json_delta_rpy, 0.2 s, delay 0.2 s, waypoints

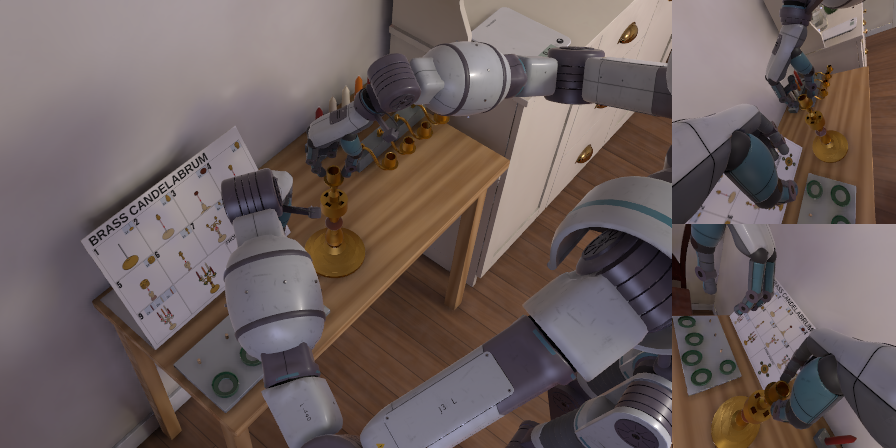R 654 100 277, -1 0 -100, 79 61 -1, 17, tips 22 31 154, 24 81 155, 9 56 87. L 616 291 309, 0 -1 -100, -65 76 0, 44, tips 21 -26 153, 30 -90 154, 6 -90 154. Base. Camera -68 888 1485, 41 -45 -79, -75 -67 -1

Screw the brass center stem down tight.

{"right": {"position": {"x": 0.3, "y": -0.2, "z": -0.1}, "rotation": {"roll": 0.3, "pitch": -0.4, "yaw": 0.4}, "grip": 0.03, "thumb": {"thumb_x": -19.2, "thumb_y": 10.4, "thumb_z": -0.8}, "index": {"index_x": 18.2, "index_y": -9.7, "index_z": -0.8}, "middle": {"middle_x": 0.0, "middle_y": 0.0, "middle_z": -0.4}}, "left": {"position": {"x": -0.3, "y": 0.1, "z": 0.2}, "rotation": {"roll": 0.2, "pitch": 0.0, "yaw": 0.5}, "thumb": {"thumb_x": -0.2, "thumb_y": -0.1, "thumb_z": 0.0}}, "base": {"forward": 0.0, "left": -0.2, "turn_left": 0.0}}
